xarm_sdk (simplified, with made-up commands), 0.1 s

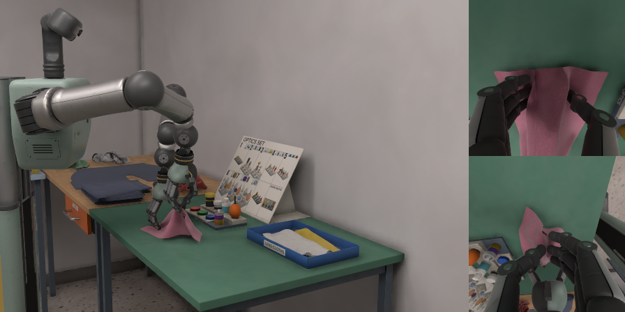R 452 -63 123, -9 19 -98, -91 -42 0, 0, tips 0 -10 144, 23 12 147, 0 7 144, -23 12 147. L 393 79 20, 0 0 -100, 91 41 0, 57, tips 0 40 145, 23 -35 147, 0 -35 147, -23 -35 147. Base. Camera 546 -1745 566, 5 98 -17, 100 -5 0
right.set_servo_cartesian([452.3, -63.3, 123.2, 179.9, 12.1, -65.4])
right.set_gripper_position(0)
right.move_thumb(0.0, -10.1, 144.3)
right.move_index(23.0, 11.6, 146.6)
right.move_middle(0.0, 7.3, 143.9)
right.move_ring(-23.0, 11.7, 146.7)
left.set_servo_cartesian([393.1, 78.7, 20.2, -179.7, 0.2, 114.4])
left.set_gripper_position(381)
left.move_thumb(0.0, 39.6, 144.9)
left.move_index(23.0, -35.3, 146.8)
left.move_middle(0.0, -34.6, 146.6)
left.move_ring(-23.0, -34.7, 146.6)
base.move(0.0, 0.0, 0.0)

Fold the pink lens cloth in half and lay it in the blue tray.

right.set_servo_cartesian([452.4, -63.3, 123.3, 179.9, 12.2, -65.4])
right.move_thumb(0.0, -4.8, 142.3)
right.move_index(23.0, 11.5, 146.6)
right.move_middle(0.0, -3.4, 138.8)
right.move_ring(-23.0, 11.5, 146.7)
left.set_gripper_position(297)
left.move_thumb(0.0, 30.6, 144.9)
left.move_index(23.0, -30.3, 146.8)
left.move_middle(0.0, -29.6, 146.6)
left.move_ring(-23.0, -29.7, 146.6)
base.move(0.1, -0.1, 0.0)
